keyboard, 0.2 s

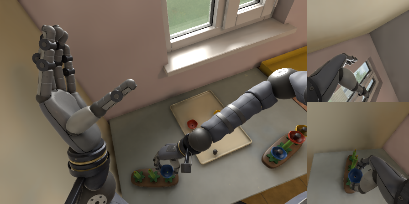R -64 701 200, -13 94 -32, -93 0 36, 44, tips 16 16 124, 24 75 126, 6 75 125, -10 43 56, -22 42 51. L -106 130 178, 66 -60 45, 75 55 -38, 96, tips 15 12 123, 21 -106 124, 4 -106 125, -13 -107 122, -28 -104 102. Camera 811, -13 78 61, 99 17 0

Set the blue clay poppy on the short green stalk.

R> f2 s1 x15
